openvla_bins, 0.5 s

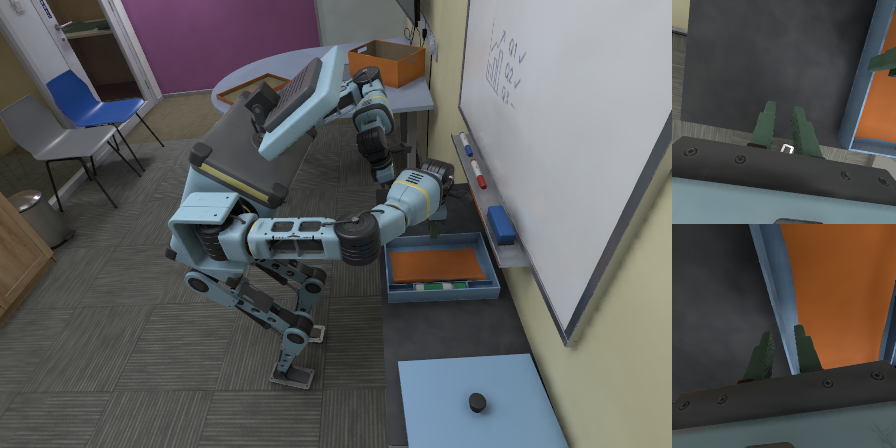R 288 21 1126, 12 74 66, -4 67 -74, 26. L 196 -99 1212, 45 68 58, -5 67 -74, 21. Base. Camera 855, -13 -75 -65

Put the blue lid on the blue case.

127 168 60 128 129 127 85 128 128 128 128 128 128 48 128 128 128
